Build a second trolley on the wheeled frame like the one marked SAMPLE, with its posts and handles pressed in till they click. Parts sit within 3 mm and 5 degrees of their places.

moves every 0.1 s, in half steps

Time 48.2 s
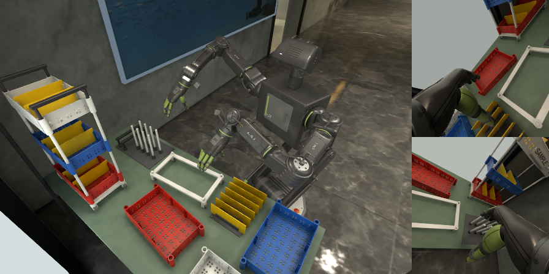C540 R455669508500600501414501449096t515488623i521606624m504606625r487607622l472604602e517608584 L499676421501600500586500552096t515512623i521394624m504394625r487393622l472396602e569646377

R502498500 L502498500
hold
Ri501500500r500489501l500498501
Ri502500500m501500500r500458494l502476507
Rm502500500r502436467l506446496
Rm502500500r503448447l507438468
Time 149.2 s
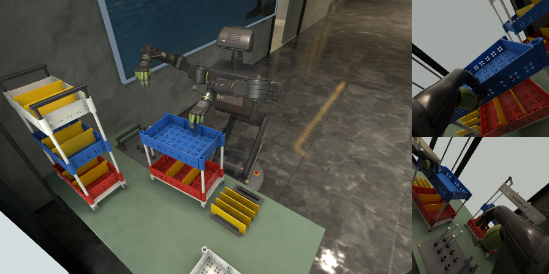C540 R408649549497592461493461408025t515527624i524567625m506567625r490541566l479540559e449652639 L479670474482593469550536579000t515458623i524447625m506447625r490457556l478458551e547610453

L500510498
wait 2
L502502498500500500500t504474487i496516492m498515490
L502500498t500501500i500501500m500501500
L502498498t500502500i500498500m500498500
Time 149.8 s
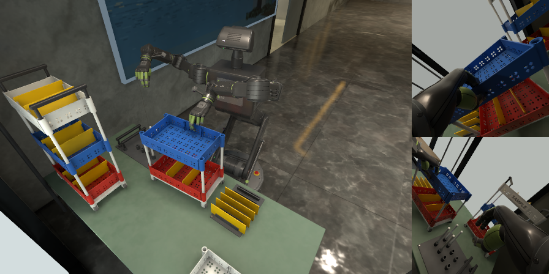C540 R409649549497592461493461408025t515527624i524567625m506567625r490541566l479540559e449652639 L479672474481593469550536579000t516459623i525447626m508446625r490457556l478458551e547610453

L500496498500500500500t499504500i499496500m499496500
L500494498t500507500i500491499m500492499r500501502l500501501
L502486498t500509501i500491499m499492500r500504504l501503503
L502464498t500506501i500494500m499495500r500501505l500501504e511476507
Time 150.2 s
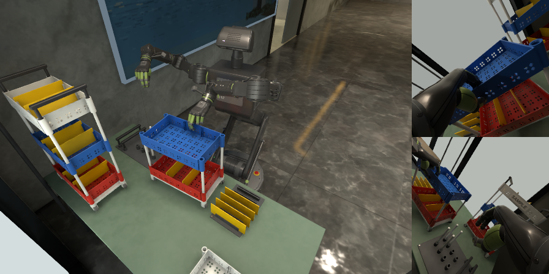C540 R408649549497592461493461408025t515527624i524567625m506567625r490541566l479540559e449652639 L478670474482593469550536579012t515466623i524439625m507439625r490458558l478459552e547610453

L504440498i500499501r500501503l500501503e521464510
L509416493i500501500r500499505l500501506e537458506
L520404484502500498500e556462498
L550416456506502495500e590476480
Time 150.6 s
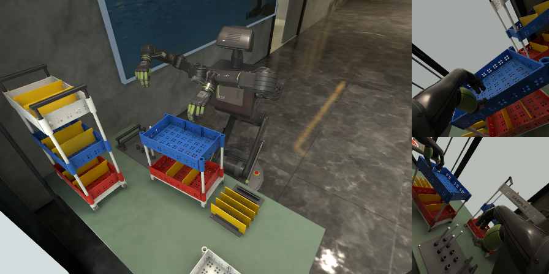C540 R408649549497592461493461408025t515527624i524567625m506567625r490541566l479540559e449652639 L480654472482593469550536579017t515469624i524438625m506437625r490459563l478461558e556602454

L577442433508502495500r500500502e623498463
L593468415508502497500e639520461
L595490411508502495500r500501501e639538465
L593512411508504495500r500501501e636552475
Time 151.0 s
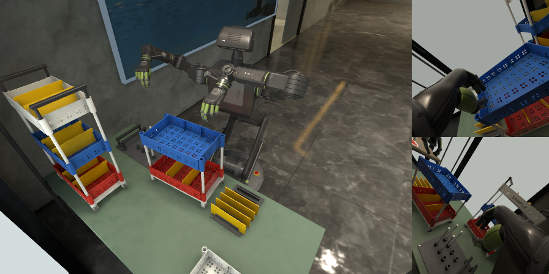C540 R409649549497592461493461408025t515527624i524567625m506567625r490541566l479540559e449652639 L499646457484596475553529580017t515469624i524438625m506437625r490459565l478461559e584605446

L589530412508502495500
L583548413508502495500
L577562415507502493500
L568576420505502493500
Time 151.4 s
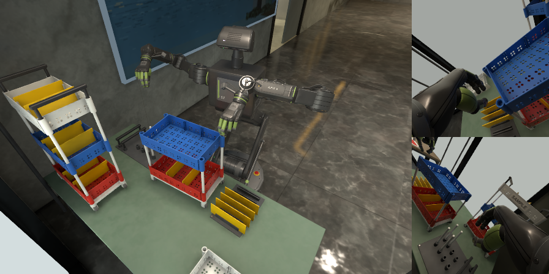C540 R409649549497592461493461408025t515527624i524567625m506567625r490541566l479540559e449652639 L517656439488597481556523580017t515469624i524438625m506437625r490460566l478461559e610620445

L560586425506502495500
L551596434508502495500e566558519
L546606439508502495500e548550519
L536612446506502495500e538546514
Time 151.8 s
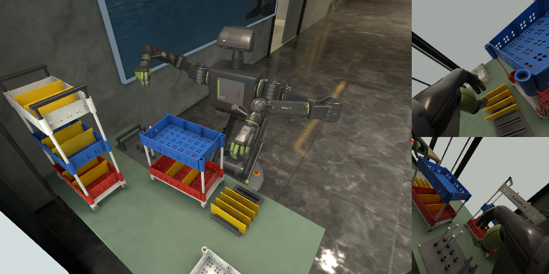C540 R409649549497592461493461408025t515527624i524567625m506567625r490541566l479540559e449652639 L528676425491599486558516580017t515469624i524438625m506437625r490460566l478461559e624633449

L529616451506502495500
L522618457508502495500
L516620464508502495500
L511624471506502497500
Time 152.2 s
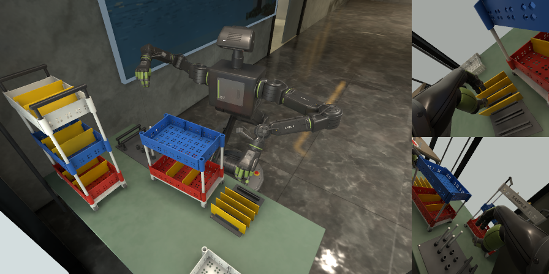C540 R409649549497592461493461408025t515527624i524567625m506567625r490541566l479540559e449652639 L534702416495600492560510580017t515469624i524438625m506437625r490460566l478461559e626643449

L508622479506502497500e483530488
L503608488506502497500
L499590492504502498500
L500570498
